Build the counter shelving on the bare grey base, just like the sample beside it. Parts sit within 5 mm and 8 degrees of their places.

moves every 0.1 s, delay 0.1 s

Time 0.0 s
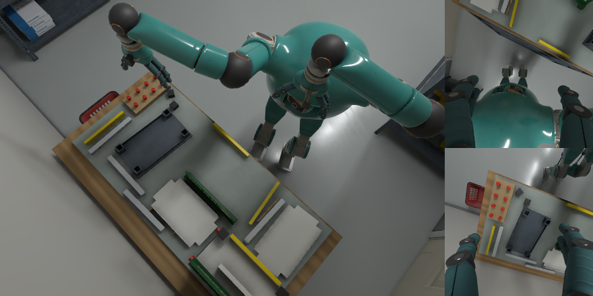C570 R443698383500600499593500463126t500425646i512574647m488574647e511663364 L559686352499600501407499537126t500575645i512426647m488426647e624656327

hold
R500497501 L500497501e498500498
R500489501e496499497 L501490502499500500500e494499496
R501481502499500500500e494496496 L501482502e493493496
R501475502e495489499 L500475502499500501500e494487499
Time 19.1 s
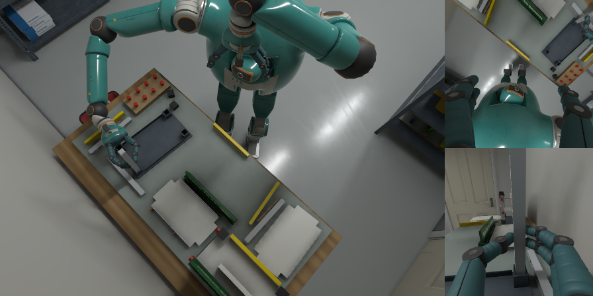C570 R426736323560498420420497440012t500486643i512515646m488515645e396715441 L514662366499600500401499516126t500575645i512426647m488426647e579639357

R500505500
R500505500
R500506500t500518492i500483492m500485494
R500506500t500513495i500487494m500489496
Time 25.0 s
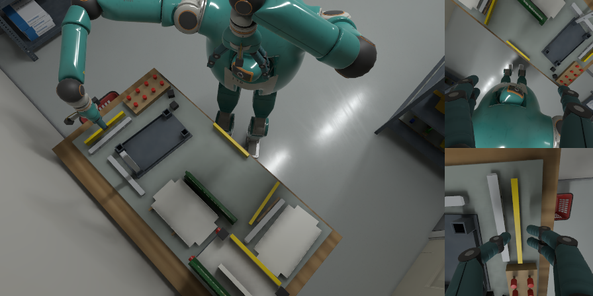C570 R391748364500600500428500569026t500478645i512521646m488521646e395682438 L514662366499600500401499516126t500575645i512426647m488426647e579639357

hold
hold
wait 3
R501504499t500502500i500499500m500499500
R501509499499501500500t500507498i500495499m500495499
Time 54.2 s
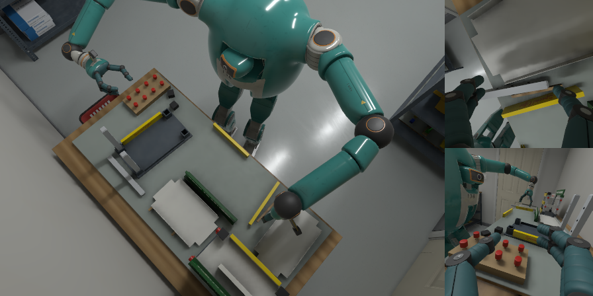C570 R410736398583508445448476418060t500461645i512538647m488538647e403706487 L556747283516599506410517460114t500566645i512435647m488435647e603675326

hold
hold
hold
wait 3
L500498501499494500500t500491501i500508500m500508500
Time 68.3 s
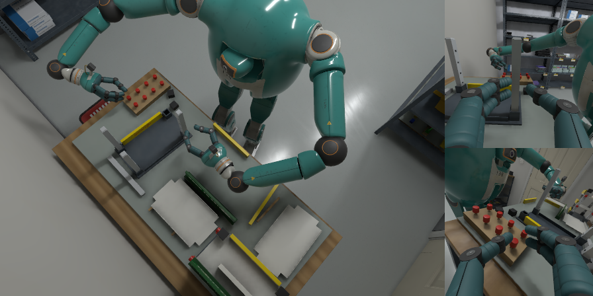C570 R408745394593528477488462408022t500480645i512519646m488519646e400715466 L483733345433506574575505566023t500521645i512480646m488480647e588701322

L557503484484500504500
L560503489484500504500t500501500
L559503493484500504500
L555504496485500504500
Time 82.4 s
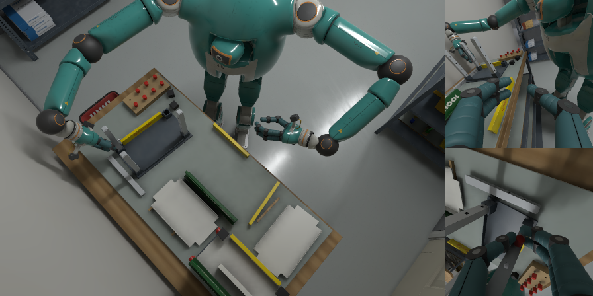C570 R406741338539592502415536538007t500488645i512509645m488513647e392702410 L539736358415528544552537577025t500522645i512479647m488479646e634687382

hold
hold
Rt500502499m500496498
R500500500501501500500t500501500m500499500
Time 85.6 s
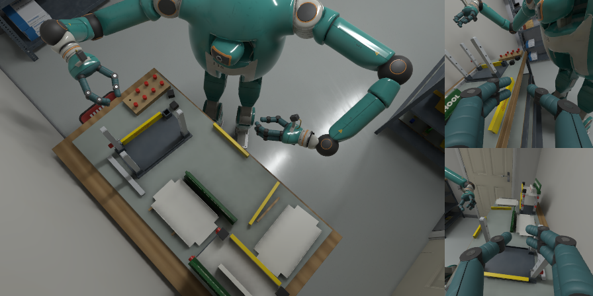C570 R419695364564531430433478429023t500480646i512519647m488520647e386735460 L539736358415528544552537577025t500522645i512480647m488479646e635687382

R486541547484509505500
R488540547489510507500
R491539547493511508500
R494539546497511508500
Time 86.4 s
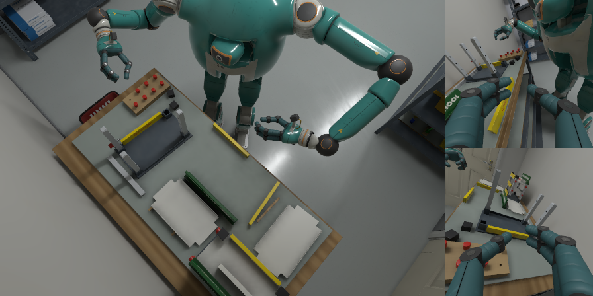C570 R413730404537525411425451455023t500480646i512519647m488520647e432761503 L539736358415528544552537577025t500522645i512480647m488479646e635687382

R517534505507489491500
R512527496505492494500
R506519494502497498500
R503509496
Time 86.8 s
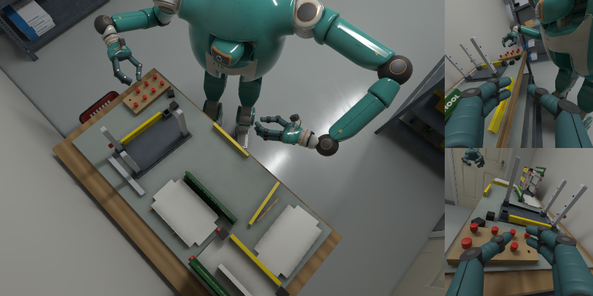C570 R419743406549528418427462443023t500480646i512519647m488520647e436762503 L539736358415528544552537577025t500522645i512480647m488479646e635687382

R501502499
hold
hold
R500500500
hold
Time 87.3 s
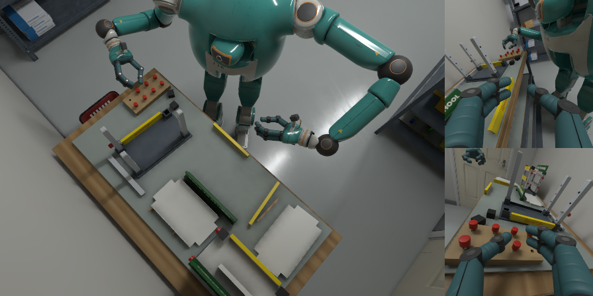C570 R420745406549528418427462443023t500480646i512519647m488520647e436763503 L539736358415528544552537577025t500522645i512480647m488479646e635687382

hold
R500505498
R500511497499500499500
R501514495
R502513495
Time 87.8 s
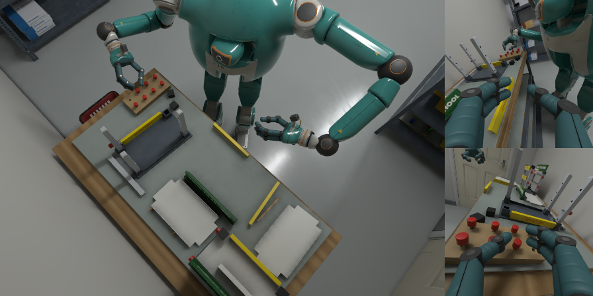C570 R420749405550526417426462444023t500480646i512519647m488520647e439764502 L539736358415528544552537577025t500522645i512480647m488479646e635687382

R502510496
R501508497
hold
hold
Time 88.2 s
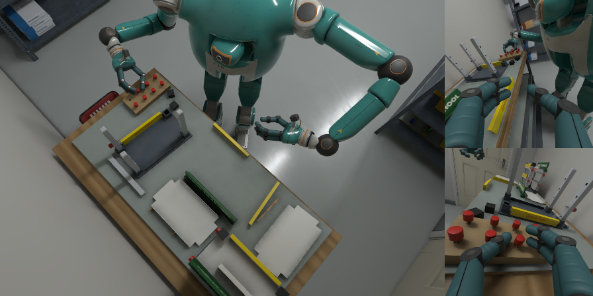C570 R420752403550526417426462444023t500480646i512519647m488520647e440765501 L539736358415528544552537577025t500522645i512480647m488479646e635687382

hold
Rt500505500i500495500m500494499
R500500500
Rt500505500i500495500m500494500
Rt500501500i500499500m500499500
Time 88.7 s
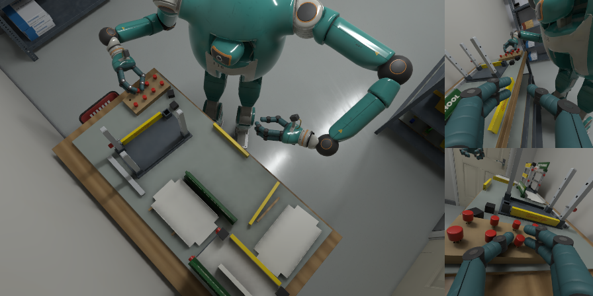C570 R420752403550527417427462444013t500484646i512515647m488514647e440765501 L539736358415528544552537577025t500522645i512480647m488479646e635687382

Rt500504498i500497499m500497499
Rt500509496i500493497m500493497
Rt500513494i500490496m500490496
R500498500t500511496m500490496
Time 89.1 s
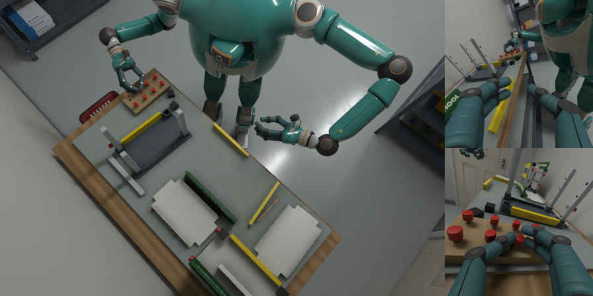C570 R420752403550527417427462444006t500488644i512508644m488514646e440765501 L539736358415528544552537577025t500522645i512480647m488479646e635687382

R500494500t500509497i500496499m500489496
R500489500m500488496
R500480500m500487495
R500470499501499499500t500507497
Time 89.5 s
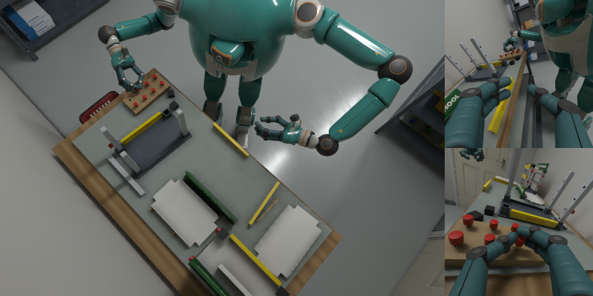C570 R420747403550527417427462444003t500490644i512505643m488515647e437764501 L539736358415528544552537577025t500522645i512480647m488479646e635687382

R498464493509494492500
R496461486518489485500t500506498m500487496
R494462479522486482500t500505498i500501501m500488496
R494464474523485481500
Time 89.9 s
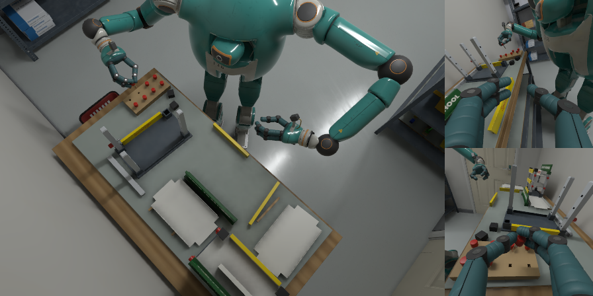C570 R419731398566533432431489428003t500489644i512505643m488514647e410754492 L539736358415528544552537577025t500522645i512480647m488479646e635687382

R493466471523485481500t500505498i500501501m500491497
R493468469523486481500t500504499i500501501
R494470467523486481500i500502501m500492497
R494472465522487482500t500503499
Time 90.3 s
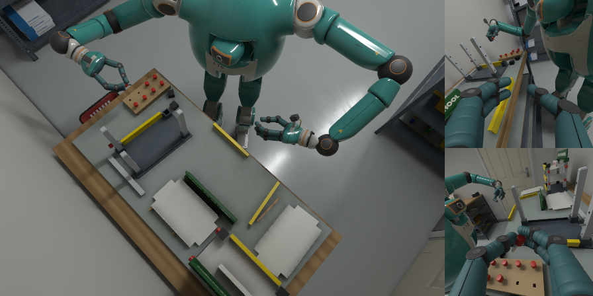C570 R417716386588528462453534418005t500488645i512506645m488514647e388737469 L539736358415528544552537577025t500522645i512480647m488479646e635687382

R494475464522492486500t500503499i500502500m500493497
R494476463523499491500t500502499i500502500m500494498
R496478462525508498500
R497480461526515505500m500493498
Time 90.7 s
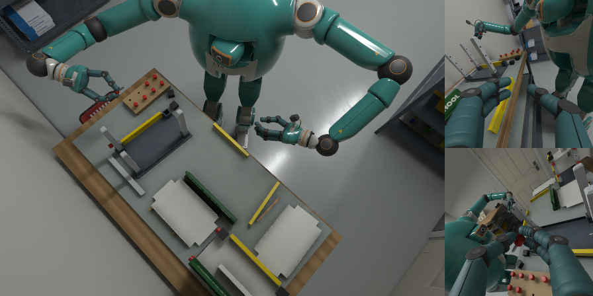C570 R415706370593526474463567435007t500487645i512508645m488514647e381723450 L539736358415528544552537577025t500522645i512480647m488479646e635687382

R498484460526518508500t500504498m500492497
R498487458526519509500t500506498i500499500
R498493457525520509500m500492497
R499497456525520509500i500498500
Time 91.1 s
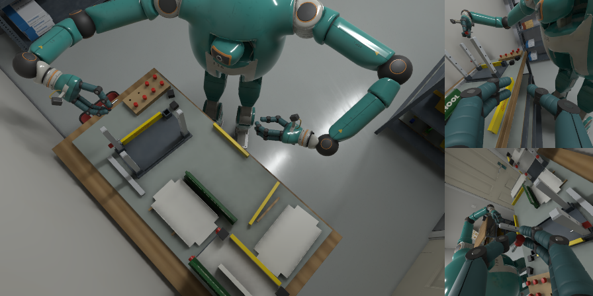C570 R413700352580549466442579478006t500488645i512508645m488513647e379704438 L539736358415528544552537577025t500522645i512479647m488479646e635687382

R500503456525518509500t500506498m500491497
R501508456522516508500m500492498
R502514458514511505500t500505498i500501500m500493498
R503520460506505503500t500503499
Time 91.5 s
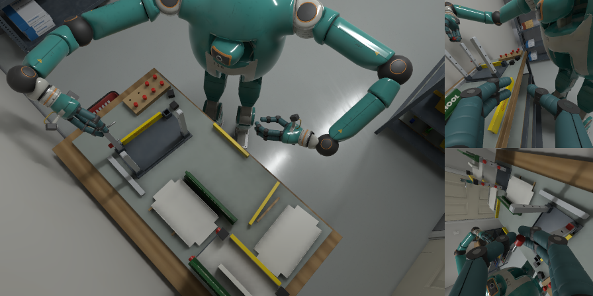C570 R413704333567567468434574516005t500488645i512507645m488514647e385696419 L539736358415528544552537577025t500522645i512479647m488479646e635687382

R503525463t500502499i500502500m500494497
R502529467i500502501m500494498
R502533471t500502499m500495498
R502535475t500504499m500494498
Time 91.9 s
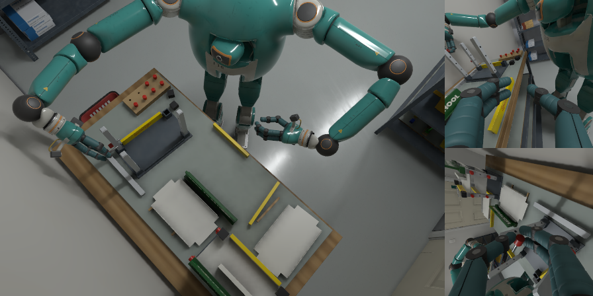C570 R414716319566568468433573517007t500487645i512509645m488514647e394699406 L539736358415528544552537577025t500522645i512480647m488479646e635687382

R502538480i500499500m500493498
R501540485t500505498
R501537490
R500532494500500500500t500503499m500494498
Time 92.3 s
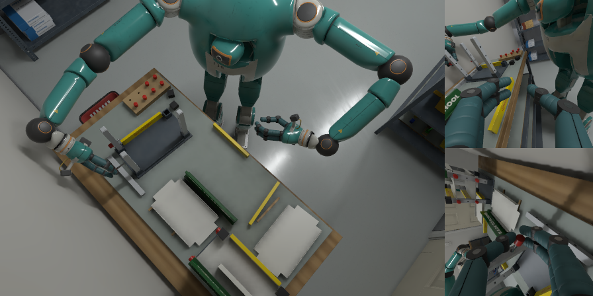C570 R415733312566568468433573517007t500488645i512509646m488514647e400704401 L539736358415528544552537577025t500522645i512480647m488479646e635687382

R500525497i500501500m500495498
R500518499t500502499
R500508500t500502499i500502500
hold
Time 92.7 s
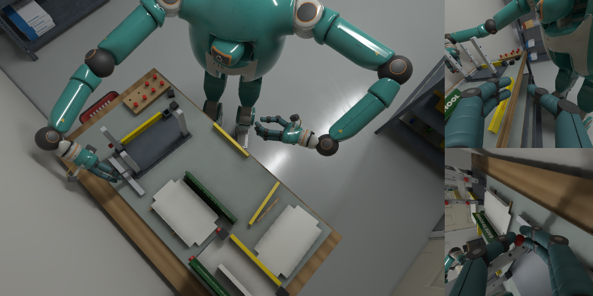C570 R415741311566568468433573517008t500487645i512509646m488513647e401707400 L539736358415528544552537577025t500522645i512480647m488479646e635687382

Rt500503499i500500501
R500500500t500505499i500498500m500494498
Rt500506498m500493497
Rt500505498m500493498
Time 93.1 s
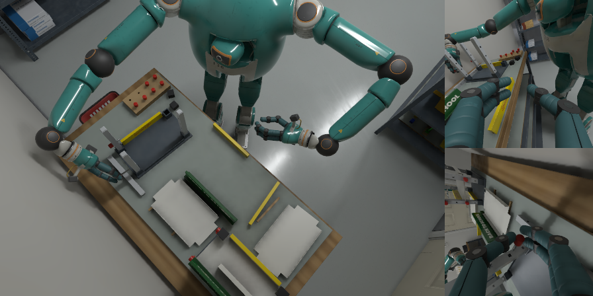C570 R415741311566568468433573517007t500487646i512509646m488513647e401707400 L539736358415528544552537577025t500522645i512479647m488479646e635687382

Rt500503499m500494498
Rt500502499i500501500m500495498
Ri500502500
Rt500501500m500496499
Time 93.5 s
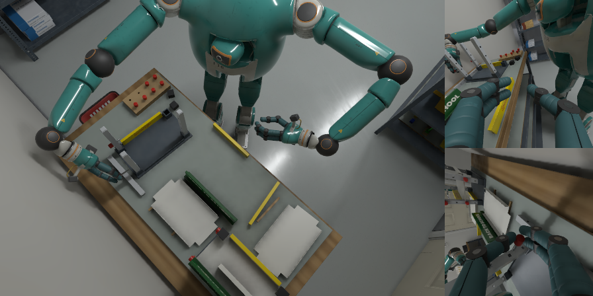C570 R415741311566568468433573517007t500487646i512509646m488513647e401707400 L539736358415528544552537577025t500522645i512480647m488479646e635687382

Rt500502499
R501500501501499499500t500504499m500495499
R502499501501497498500i500499500
R503499501502496498500m500495498
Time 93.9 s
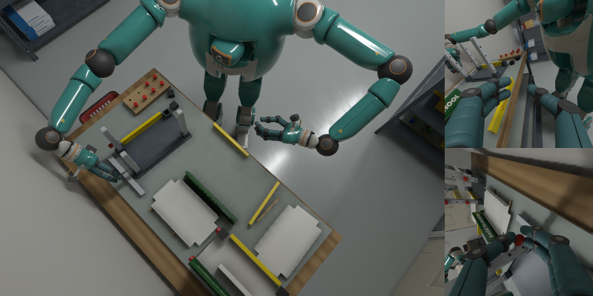C570 R415740311568567470434574516008t500487646i512510646m488514647e402706399 L539736358415528544552537577025t500522645i512479647m488479646e635687382

R503500501502496498500t500503499
R502500501502497498500t500502499i500501500m500496498
R503500501502497498500
R503499502t500501499m500497499
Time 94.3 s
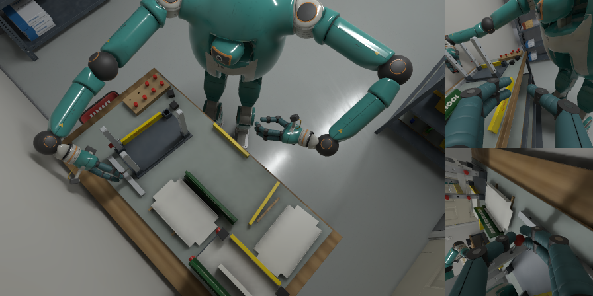C570 R416740312571566475436575515008t500487646i512510646m488514647e407703394 L539736358415528544552537577025t500522645i512480647m488479646e635687382

R504500503t500502499m500496499
R503500504t500504499i500499500m500495499
R504500504t500505498i500498500m500494498
R504500504t500505498
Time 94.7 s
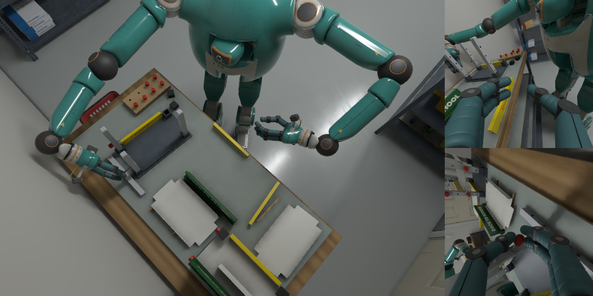C570 R418740313571566476436575515008t500487646i512510646m488514647e404706397 L539736358415528544552537577025t500522645i512480647m488479646e635687382

R504500503
R504499503t500503499i500501500m500495498
R504500504t500502499
R504500504m500496498
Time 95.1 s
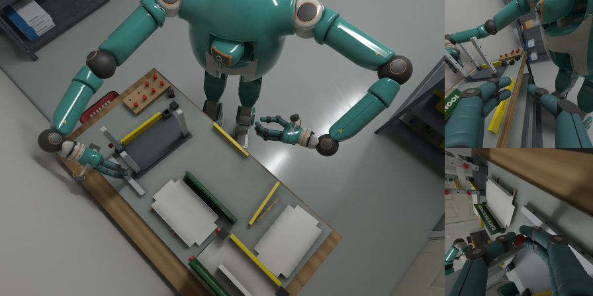C570 R420740315571566476436575515007t500487645i512509646m488514647e401708400 L539736358415528544552537577025t500522645i512480647m488479646e635687382

R504500504
R504500504t500503499m500495498
R504500503t500505498i500498499m500493498
R504500503t500506498
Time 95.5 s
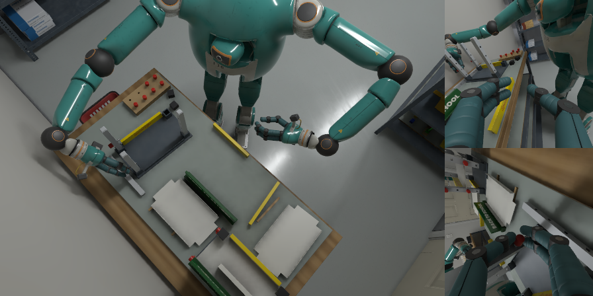C570 R422740316571566476436575515007t500487645i512510646m488514647e399710402 L539736358415528544552537577025t500522645i512480647m488479646e635687382

R504500504
R504500504
R504500503t500504499
hold
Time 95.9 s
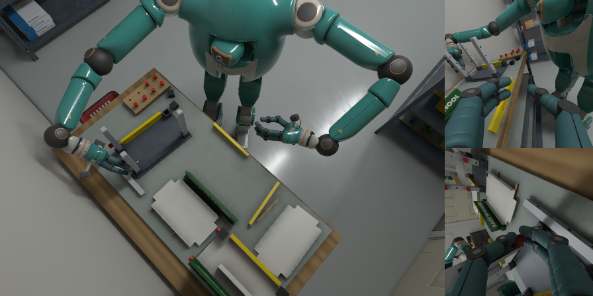C570 R423740318571566476436575515006t500488645i512508645m488514647e398711404 L539736358415528544552537577025t500522645i512480647m488479646e635687382

R501500501t500503499i500500501m500494498
Ri500501501
Rt500501500i500503501m500497499
hold
hold
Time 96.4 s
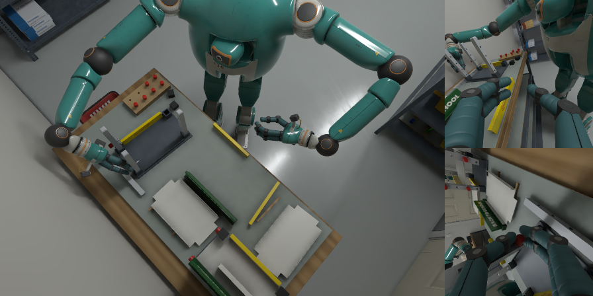C570 R424740318571566476436575515008t500487646i512510646m488514647e398711405 L539736358415528544552537577025t500522645i512480647m488479646e635687382

Rt500501499
Rm500498499
Rt500501500m500499500
Rt500499500m500501500
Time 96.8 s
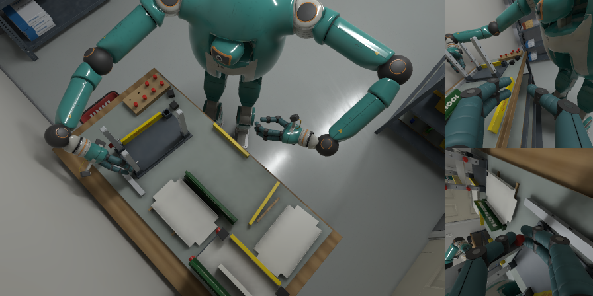C570 R424740318571566476436575515009t500487646i512511646m488514647e398711405 L539736358415528544552537577025t500522645i512480647m488479646e635687382

Rt500498500i500502500m500502500
Rt500496500i500504500m500503500
Rt500495500i500505500m500504500
Rt500492500i500506500m500504500
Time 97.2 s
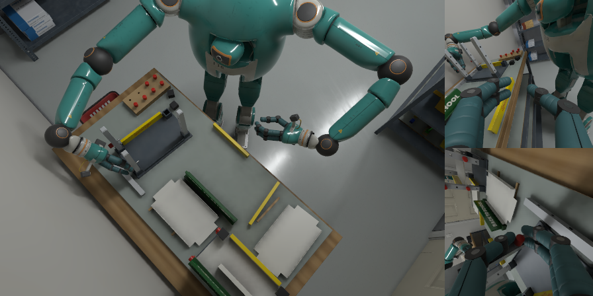C570 R424740318571566476436575515013t500484646i512513646m488516647e398711405 L539736358415528544552537577025t500522645i512480647m488479646e635687382

R497498499t500493500
R493496498t500495500i500503500
R487492497t500498500
R481489497500499501500t500501500
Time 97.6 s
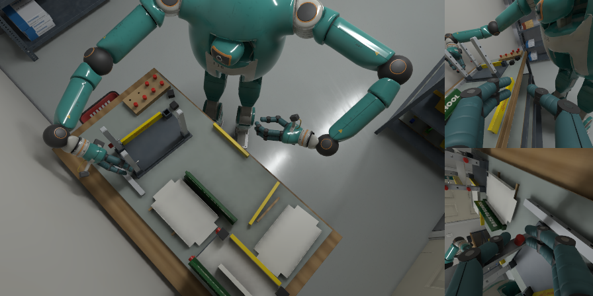C570 R422739317571566476436575515025t500477646i512518646m488520647e398709403 L539736358415528544552537577025t500522645i512480647m488479646e635687382

R481475504499493507500t500502500
R484460512497487514500t500502500
R487447520496483519500
R490443525497481521500
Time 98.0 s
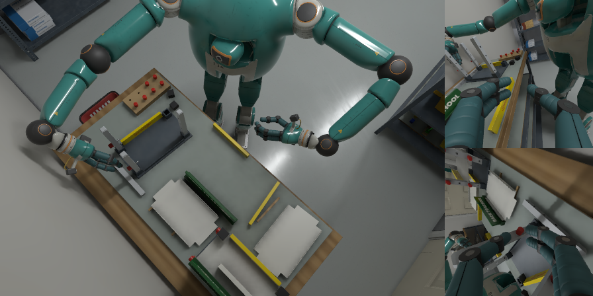C570 R414726321564575483425566504023t500479645i512519646m488520647e398696401 L539736358415528544552537577025t500522645i512480647m488479646e635687382

R491442527497480521500
R493443528497480521500e496454510
R496447533499480522500e495450516
R498451540501480522500e495451522
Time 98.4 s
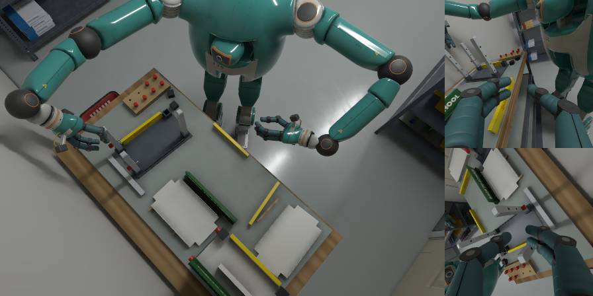C570 R410702333540591494410538476023t500479645i512519646m488520647e396676405 L539736358415528544552537577025t500522645i512480647m488479646e635687382

R503461545503482520500e493457527
R508477545504485518500e491464531
R512507533504490511500e490478529
R515534517e489495523
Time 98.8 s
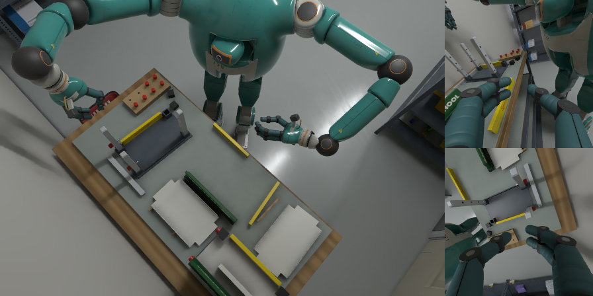C570 R411688352512599504412512455023t500479645i512519646m488520647e393661418 L539736358415528544552537577025t500522645i512480647m488479646e634687382

R514539508
R511531507
R507515505
hold
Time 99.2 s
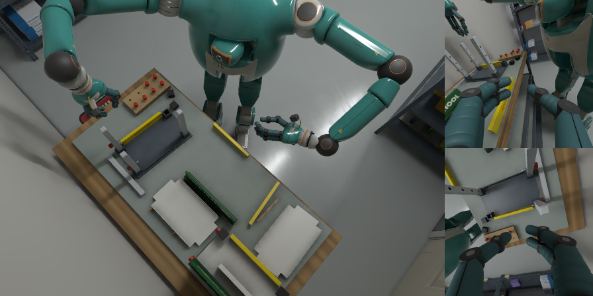C570 R417703356511599506412512454023t500479645i512519646m488520647e389663422 L539736358415528544552537577025t500522645i512480647m488479646e634687382

hold
hold
hold
hold
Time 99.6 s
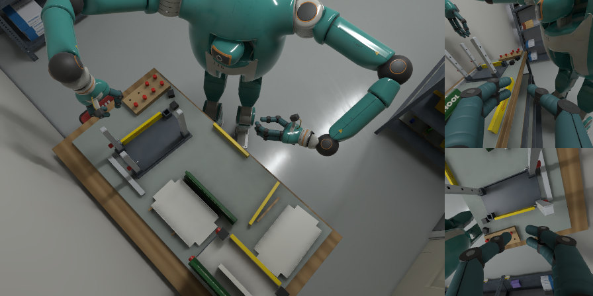C570 R417703356511599506412513454023t500479645i512519646m488520647e389663422 L539736358415528544552537577025t500522645i512480647m488479646e634687382

B500500504
B500500516
B500501533
B500501549
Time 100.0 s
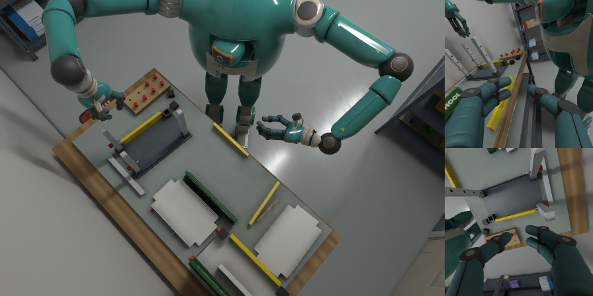C570 R422703352511599506415513450023t500479645i512519646m488520647e391663416 L544736359413528540548537580025t500522645i512479647m488479646e638687388

B499501559
B499501563
B499501561
B500500552
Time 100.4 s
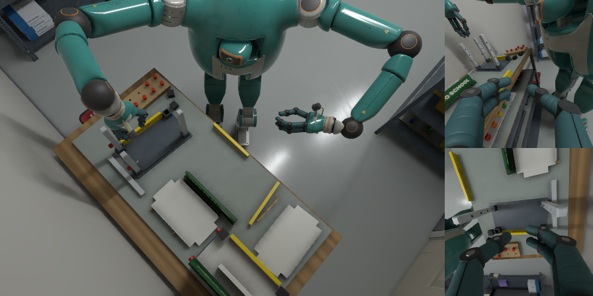C570 R443703336509599508425513435023t500479645i512519646m488520647e401663394 L562736366407528523533537587025t500522645i512479647m488479646e649687411

B500500538
B500500520
hold
hold
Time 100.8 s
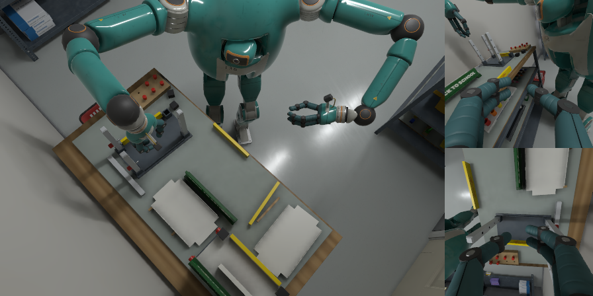C570 R452703331509599509430513429023t500479645i512519646m488520647e406663385 L568736370405528516526537589025t500522645i512479647m488479646e652687421

hold
hold
hold
R488502498
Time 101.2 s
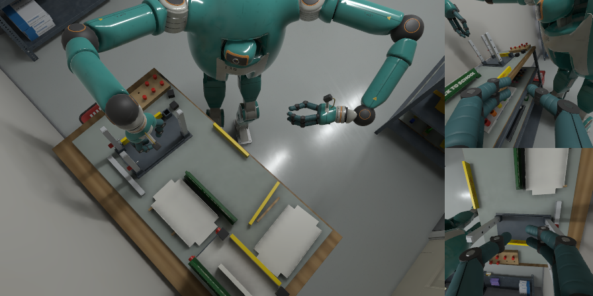C570 R452703331509599509430513430023t500479645i512519646m488520647e406663386 L568736369405528516526537589025t500522645i512479647m488479646e652687420

R475501497
R462491497500500499500
R453479498
R448471498499500499500
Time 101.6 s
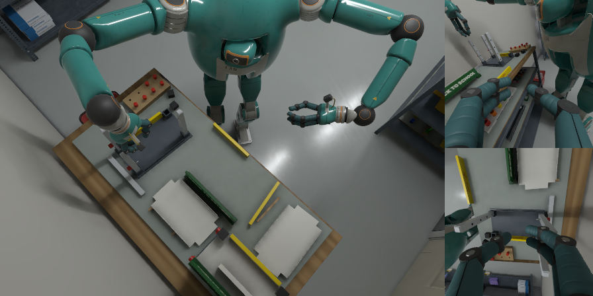C570 R437699330510599509430513430023t500479645i512519646m488520647e402664390 L568736369405528516526537589025t500522645i512479647m488479646e652687421

R447473498
R447495495500499499500
R450522491
R455541489500500500500
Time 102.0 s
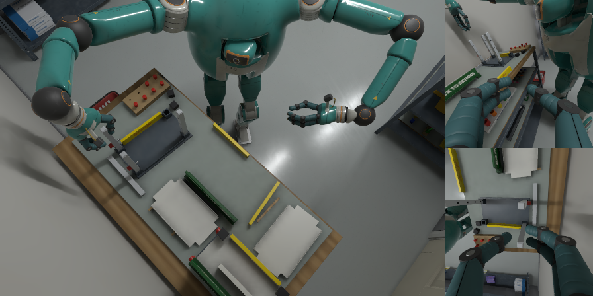C570 R414697328512599509431514429023t500479645i512519646m488520647e400665393 L568736369405528516526537589025t500522645i512479647m488479646e652687421

R463549489499500500500e493512502
R482555491
R500559493499500501500
R512563493500501502500
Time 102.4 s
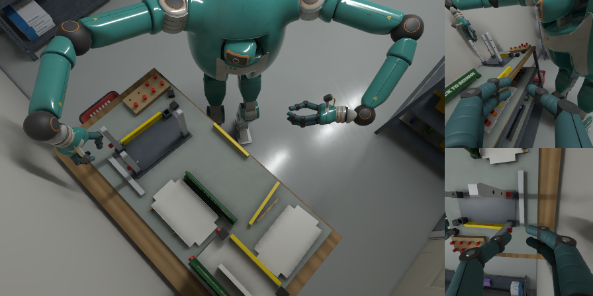C570 R405720324512599508431514429023t500479645i512519646m488520647e397671393 L568736369405528516526537589025t500522645i512479647m488479646e652687421

R516559493
R516553494
R514545495500500501500
R510534497
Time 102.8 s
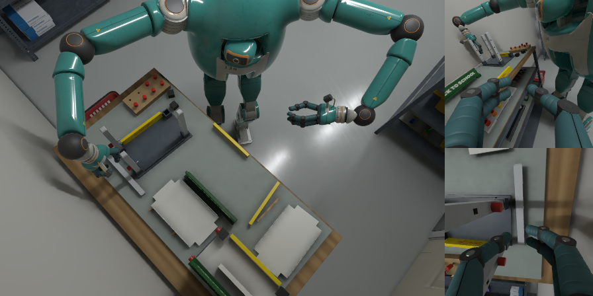C570 R412744321510599508430513430023t500479645i512519646m488520647e397679390 L568736369405528516526537589025t500522645i512479647m488479646e652687421

R507524499
R503511500
R501503500
hold
